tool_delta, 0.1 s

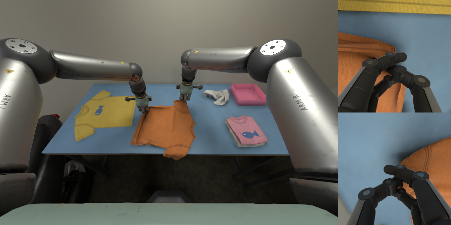R 100 511 571, 0 98 19, -1 19 -98, 0, tips 0 5 139, 23 -8 140, 0 17 150, -23 -9 140. L -156 548 508, 0 98 19, 0 -19 98, 0, tips 0 -6 140, 23 11 140, 0 -17 150, -23 9 141. Base. Head 0 49. Camera 602, 0 75 66, 100 0 0

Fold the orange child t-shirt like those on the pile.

R501480507505500500500t500513491i500500500m500473489r500500500 L500519505496500500500t500485489i500500500m500529488r500501499 B500500500 E501500
